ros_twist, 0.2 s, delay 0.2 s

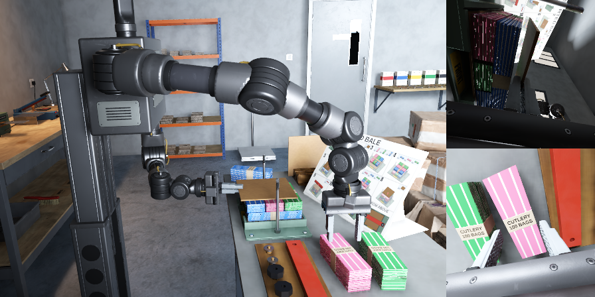R 637 -356 101, 1 0 -100, -100 4 -1, 62. L 392 -12 108, 99 -17 0, 0 0 100, 3. Base. Camera 308 -1191 583, 2 96 -27, 100 -4 -3

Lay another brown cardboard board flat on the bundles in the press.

right_twist: {linear: {x: 0.000, y: 0.000, z: 0.000}, angular: {x: 0.00, y: 0.00, z: 0.00}}
right_gripper: {position: 0.062}
left_twist: {linear: {x: -0.008, y: -0.006, z: -0.019}, angular: {x: 0.00, y: 0.00, z: 0.00}}
left_gripper: {position: 0.000}
cmd_vel: {linear: {x: 0.000, y: 0.000}, angular: {z: 0.00}}
